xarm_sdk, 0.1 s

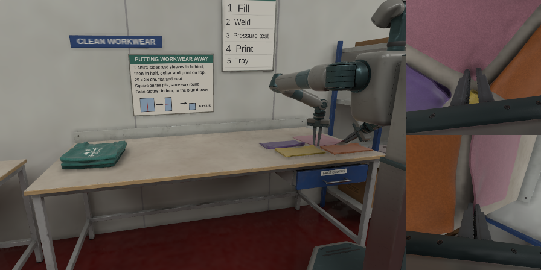R 528 -252 824, 77 1 -64, 64 0 77, 3. L 533 -26 819, 0 0 -100, -71 -70 0, 15. Base. Camera -856 1016 1285, 95 -19 -24, -20 -98 -2
right.set_servo_cartesian([528.0, -252.1, 823.9, 129.8, -0.3, 90.5])
right.set_gripper_position(22)
left.set_servo_cartesian([533.4, -26.4, 818.7, -179.8, -0.1, -45.5])
left.set_gripper_position(97)
base.move(0.0, 0.0, 0.0)

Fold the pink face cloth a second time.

right.set_servo_cartesian([527.9, -252.9, 825.2, 129.9, 0.2, 90.5])
right.set_gripper_position(148)
left.set_servo_cartesian([532.4, -26.4, 818.8, -179.8, -0.2, -45.4])
left.set_gripper_position(172)
